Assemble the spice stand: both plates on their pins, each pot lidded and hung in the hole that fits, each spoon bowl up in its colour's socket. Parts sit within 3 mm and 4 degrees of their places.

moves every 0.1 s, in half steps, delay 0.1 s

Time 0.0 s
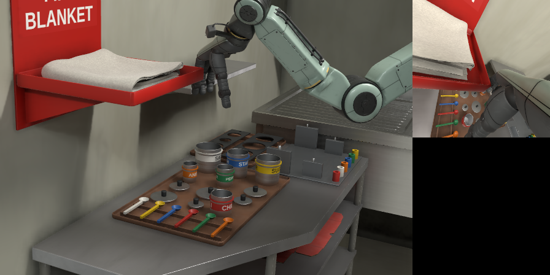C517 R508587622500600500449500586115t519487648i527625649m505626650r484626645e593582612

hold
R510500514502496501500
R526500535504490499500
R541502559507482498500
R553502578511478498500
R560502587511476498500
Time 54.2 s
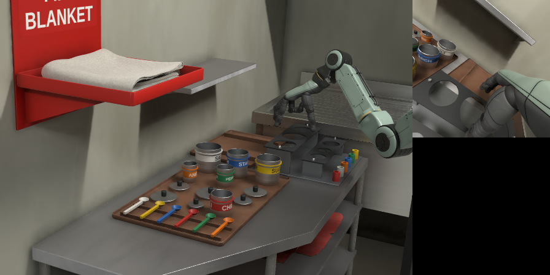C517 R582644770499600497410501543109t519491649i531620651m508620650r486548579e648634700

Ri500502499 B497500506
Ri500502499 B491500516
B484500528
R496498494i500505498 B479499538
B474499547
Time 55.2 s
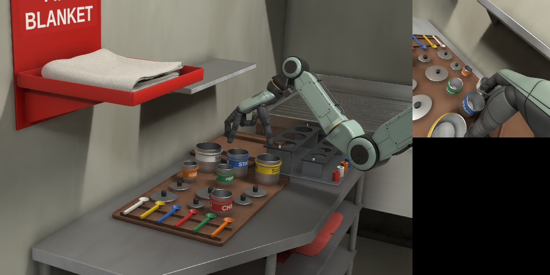C517 R534644712500600497401501514108t519492649i530618651m508620650r486548579e618634665

B470498553
B473499546
B478499537
R503500503 B484499529
B490500519
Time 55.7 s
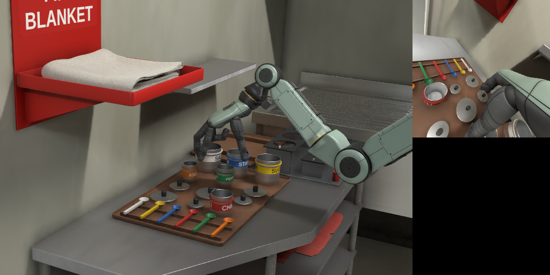C517 R516644674501600498400501497108t519492649i530618651m508620650r486548579e606634642

hold
R502500505
hold
hold
hold
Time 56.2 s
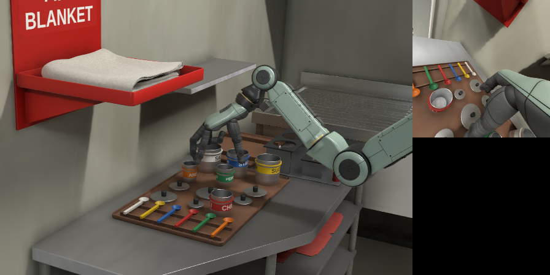C517 R516644672501600497400501496108t519492649i530618651m508620650r486548579e606634641

Ri500503499
Ri499504499m500493500
Rt500498499i495505498m498467492
Rt500497499i492507497m499440467
Rt500496499i492506498m500443449
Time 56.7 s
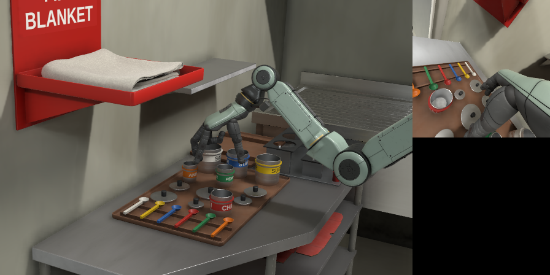C517 R515644672501600497400501496092t519490648i525619651m503585640r486548579e606634641

Ri494506497m504468454
Ri497505498m502491472
Rt500499500
Rm500499494
hold
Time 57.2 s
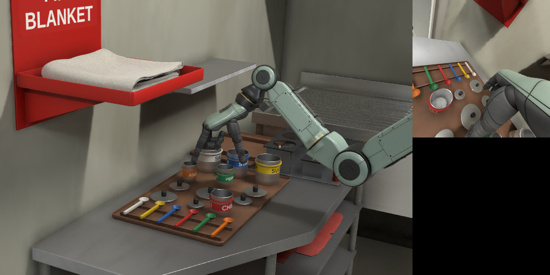C517 R515644672501600497400501496083t519487647i520626648m508553591r486548579e606634641

hold
R498490518506498502500t500503501i500494502
R497480539514494503500t500506502i500491502
R495488562522490504500t500506501i500490501
R492504578530488506500i500495500
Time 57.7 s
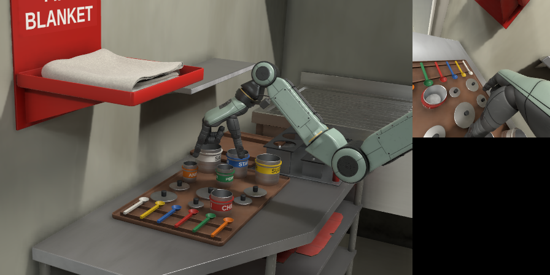C517 R515642680499600507400499492073t520492649i520616650m508552589r486548579e605631644

R491508584533488508500t500504500i500498500
R491508586533488508500t500504500
R491508584533486509500t500502500i500497500
R493510587533486508500t500505501i500492501m500500498r500501498
R493510587535488508500t500501500i500501500m500500501r500501500
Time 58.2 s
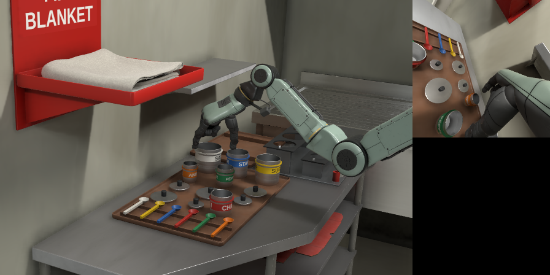C517 R512644705489593536402497478066t520497649i520611650m508552589r486548579e606629649

R491510586535488510500t500501500i500503500m500500501r500500501
R493514587533486509500
R493514585532488507500
R494518570523492506500
R495520549513496505500
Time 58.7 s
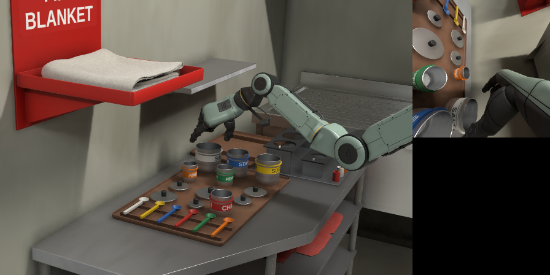C517 R509648729479578558406499467066t520498649i520614650m508552590r486548580e609627655

R498512525
hold
hold
hold
R500516500
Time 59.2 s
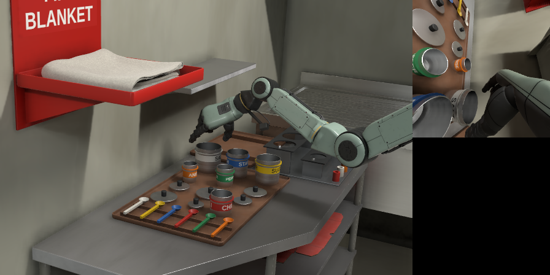C517 R509649732478577560406499467066t520498649i520614650m508552590r486548580e609627656

R500532500502498501500
R500532500
R500522500
R500512500
hold
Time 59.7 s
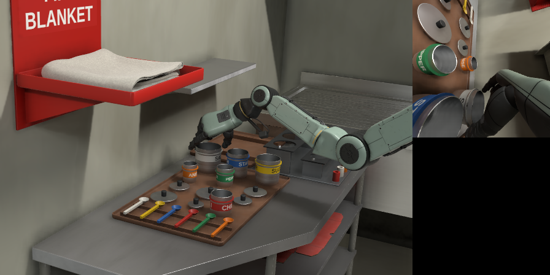C517 R508656732477576560406499466066t520498649i520614650m508552590r486548580e610628655

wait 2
Rt500502500i500498500
Rt500505500i500495500
Rt500509500i500492500
Rt500510500i500490500
Rt500501500i500490500
Rt500501500i500499500m500500499r500500499
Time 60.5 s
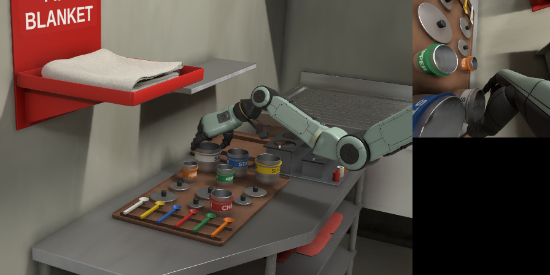C517 R508656732477576560406499466054t520505649i520605650m508552590r486548580e610628655

Rt500506500i500496500m500500497r500500497
Rt501513500i501494500m500500496r500500496
R500492500t501511500m500500496
R500478500t501512500i501488500m500500496r500500496
R500466500t500512500m500500496
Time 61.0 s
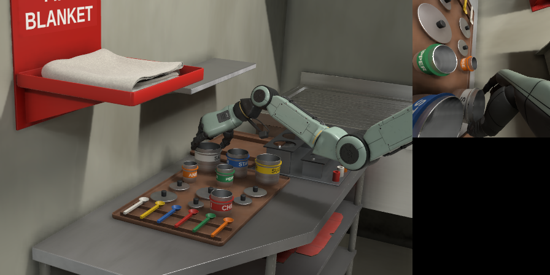C517 R508654732477576560406499466052t520507649i520605650m508552585r486548576e610628655

R502460501i500487500m501500496r500500497
R502468501m501500496r500501497
R500484500
Rt500512500m500500496r500501497
hold
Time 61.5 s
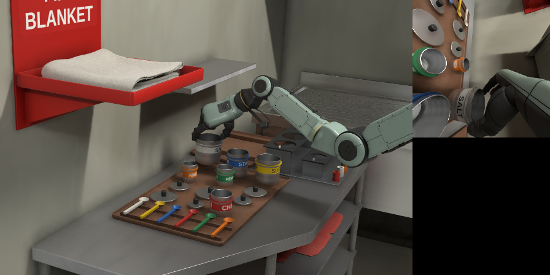C517 R508648732477576560406499466051t520508649i520604650m509552579r486549571e609626656

Rm500501497r500501497
R506488502
R514466507
R531446515m500501499r500502499
R549434524
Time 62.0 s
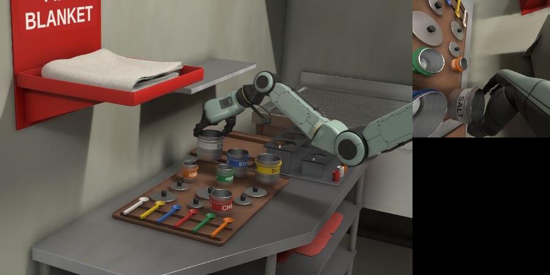C517 R512641734477576561406499466052t520508649i520604650m509554576r486551568e610626658

R565440533498500499500
R579460541
R588482546
R591494547
R591500547499502497500
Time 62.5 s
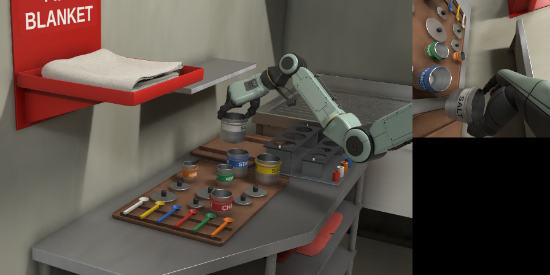C517 R533631745476576560406498465052t520508649i520604650m509554575r486552567e619627665

R591500547497502497500
R590500545
R590500547
R591500547
R592498545499500497500
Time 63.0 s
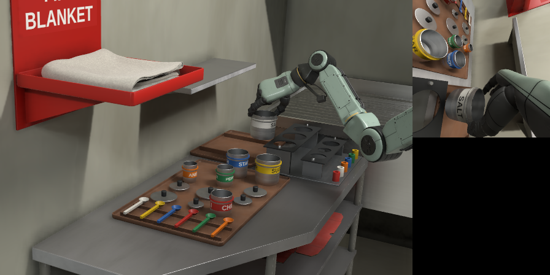C517 R559631758478577559406499466052t520508649i520604650m509554575r486552567e632627672

R590500545
R588500546
R575500539
R558500529
R534502516
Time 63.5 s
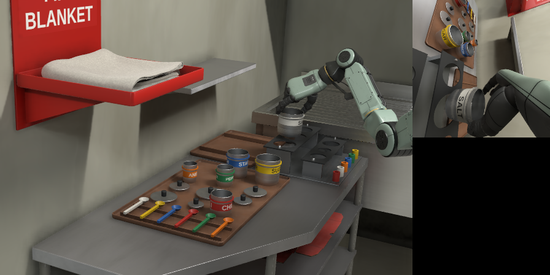C517 R581632769478578559406499466052t520508649i520604650m509554575r486552567e643626678

R514500507
R502500501
hold
hold
R500506500498500499500
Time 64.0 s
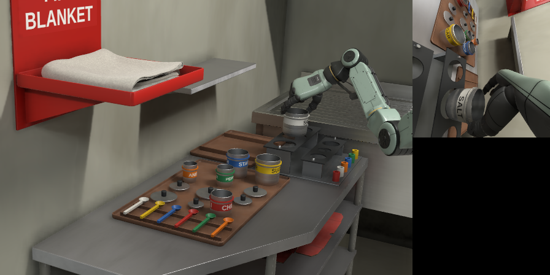C517 R583632770478578559406500466052t520508649i520604650m509554575r486552567e644625679

R500514500496500499500
R500518500
R500520500
R501532498
R501546498
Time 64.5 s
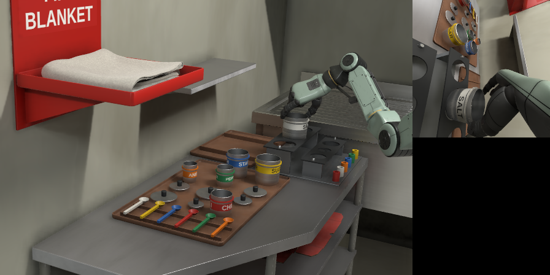C517 R583638770479579558406500466052t520508649i520604650m509554575r486552567e644627677

R500556500
R500556500
R500542500
R503526499
R503512499
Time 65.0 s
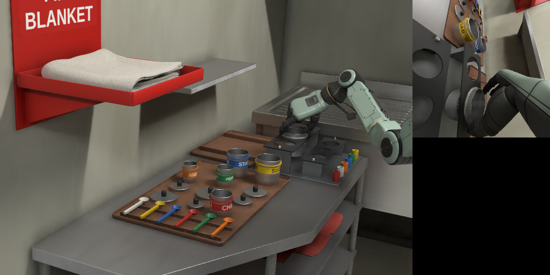C517 R583651770479579558406500466052t520508649i520604650m509554575r486552567e646631674

R501502498
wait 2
Rt500509500i501491500
Rt500503500i500497500
Rt500499500i500501500
hold
Rt500499500i500501500
Ri500501500
Rt500497500i500503500
Rt500495500i500504500
hold
Rt500498500m500499506r500498505
Rm500497509r500496508
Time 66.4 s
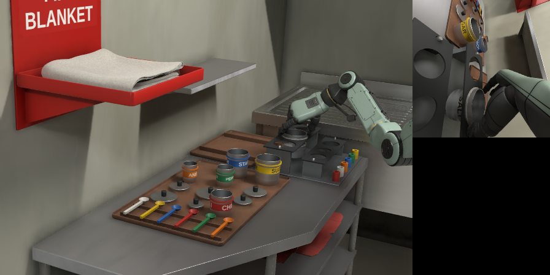C517 R583651770479579558406500466061t519501649i519610650m509554575r486552567e646631674

Rm499499510r500497508
Rm499500507r500499507
Rt501500500m500501505
Rr500500503
R500496500m500500502r500500502
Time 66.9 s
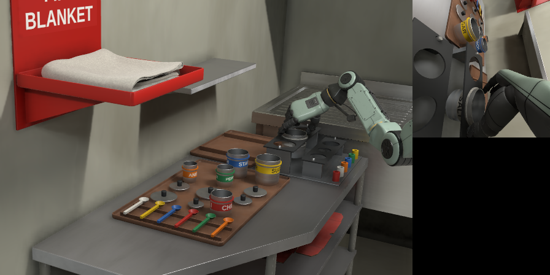C517 R583651770479579558406500466060t519501649i519610650m508553588r486549578e646631674

R500478500t500501500
R496462492
R484464467
R471476437502500501500
R464490422
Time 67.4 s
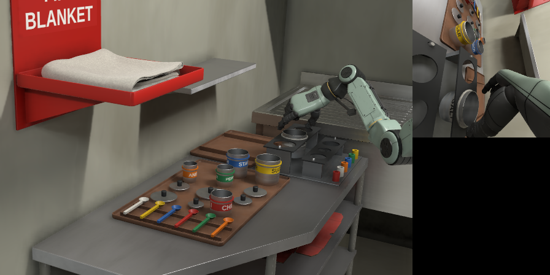C517 R580644765479579558406499466060t519502649i519610650m508553589r486549580e644634671

R462502415
R462506415499500502500
R460506416
R460506414500500500500
R460506414502500501500
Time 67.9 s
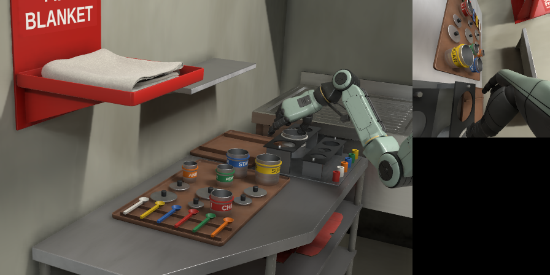C517 R570644741478578559406499466060t519502649i519610650m508553589r486549580e640645655

R460506414
R460506416
R462508416
R464512422
R473516439502500501500
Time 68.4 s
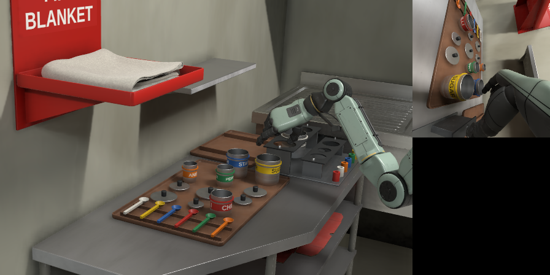C517 R559646717478577560406499467060t519502649i519610650m508553589r486549580e638652641

R482516460
R491510482499498502500
R498504495
hold
hold
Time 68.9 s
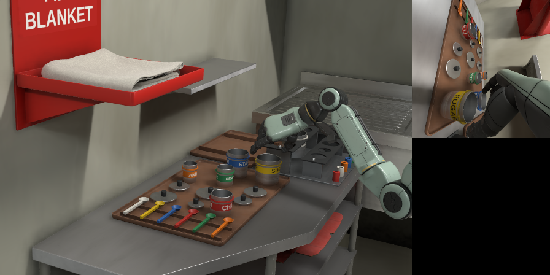C517 R555649710477576560406499466060t519502649i519610650m508553589r486549580e639654636

R501516503
R501530503
R501530503500502500500
R502522501
R500512500500500500500
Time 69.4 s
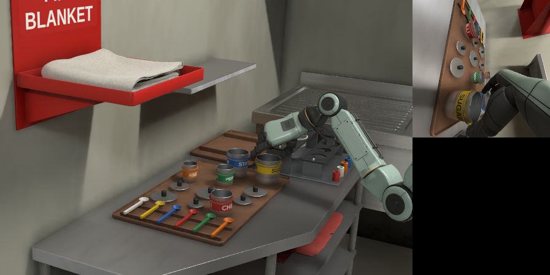C517 R556655710478577560406499467060t519502649i519610650m508553589r486549580e641656634

hold
hold
Rt500501500i501498500
Rt500505500i501495500
Rt500508500i500492500
Rt500510500i500490500
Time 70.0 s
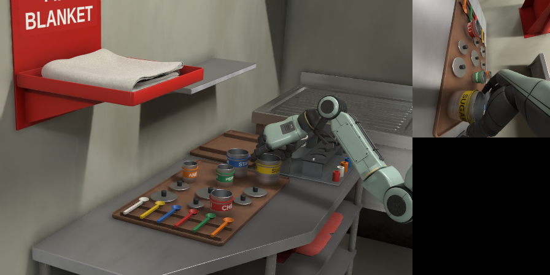C517 R556655710477577560406499467053t520506649i520605650m508553589r486549580e641656634

Rt500511500i500495500
Rt500499500i500499500
Rt500502500i500495500r500500499
Rt501506500i501490500m500500496r500500496
R500498500t500511500i501488500
R500486500m500500496r500500496
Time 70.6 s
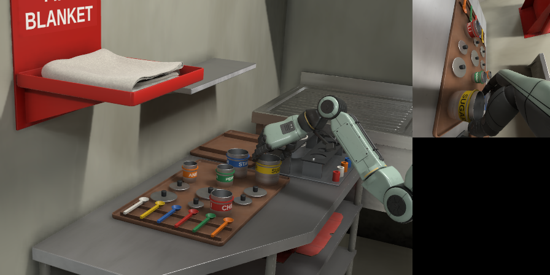C517 R555655710478577560406499467047t520510649i520600650m508553586r486549577e641656634

R500472500t500513499i501488499m500500496r500500497
R501462498m500500496r500500497
R501462498m500500496r500501497
R500476500m500500496r500501497
hold
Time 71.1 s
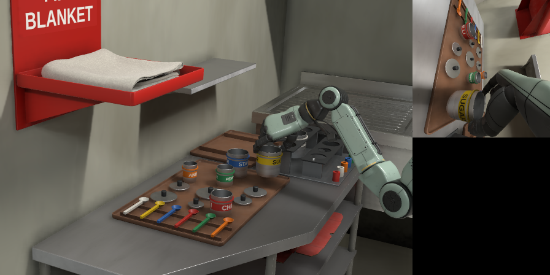C517 R556647710477577560406499466047t520510649i520600650m508553580r486550572e638654637

Rm500500497r500501497
Rm500501497r500501497
R502496501
R504480508r500501498
R509460518
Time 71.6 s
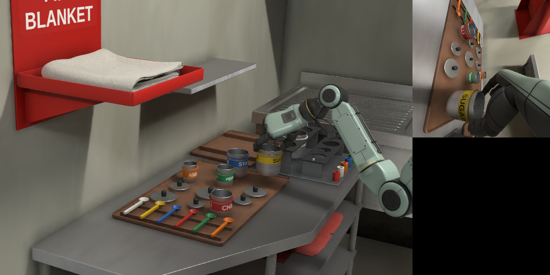C517 R556646711477577560406499467047t520510649i520600650m508554576r486551568e638653639

R515442531
R519432543
R524434557
R531446568
R535462576
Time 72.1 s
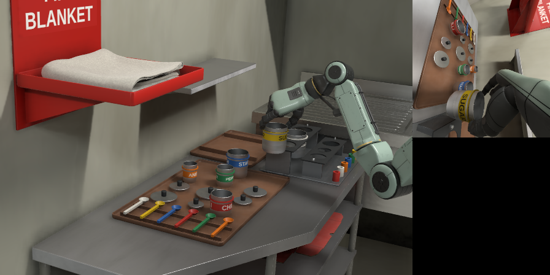C517 R562629725477577560406499466047t520510649i520600650m508554576r486551567e634644654

R538478579
R536498578
R534516571
R526526554
R516524533
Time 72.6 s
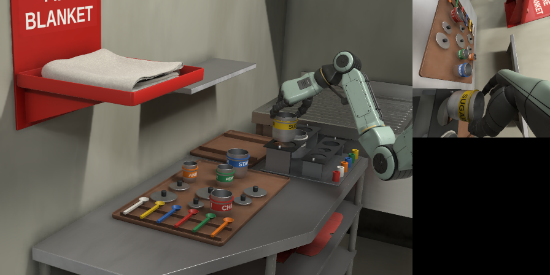C517 R571630745477577560406498466047t520510649i520600650m508554576r486551567e639638664

R508514513
R501504503
R500500500503500499500
hold
hold
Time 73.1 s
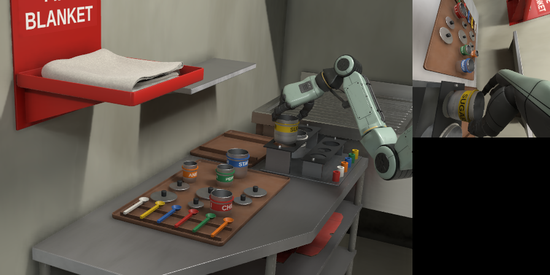C517 R572632747478576561406499466047t520510649i520600650m508554576r486551567e640638664

R498506499499500502500
R498514499
R501518498
R503520499
R502534501
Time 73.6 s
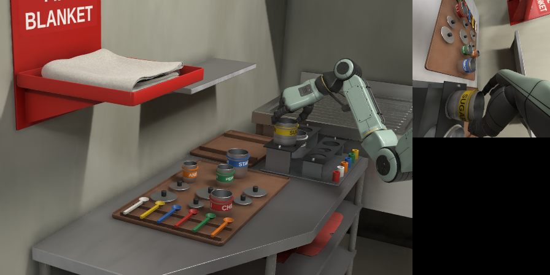C517 R572636746477576560406498466047t520510649i520600650m508554576r486551567e640640662

R500548500
R500554500
R501554498
R501540498t501512500
R501526498
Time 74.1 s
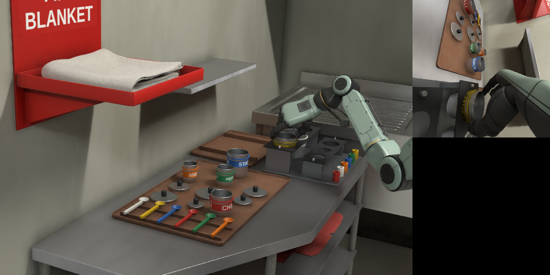C517 R572650746477577560406498466047t520510649i520600650m508554576r486551567e643645657

R500512500
hold
hold
Rt501506500i500494500
Rt501500500i500499500
